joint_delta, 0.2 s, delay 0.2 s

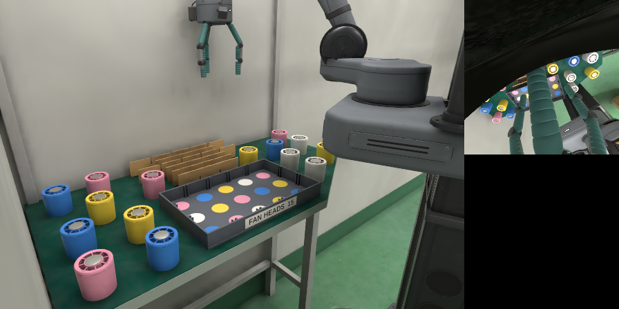R joints 36 -45 18 91 -24 85 -16, 534 -42 285, 0 0 -100, 0 -100 0, 113. Torso joints 781. Base. Camera 10 747 389, 48 -80 -36, -86 -51 -1

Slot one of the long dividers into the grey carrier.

R489473547545532361576442
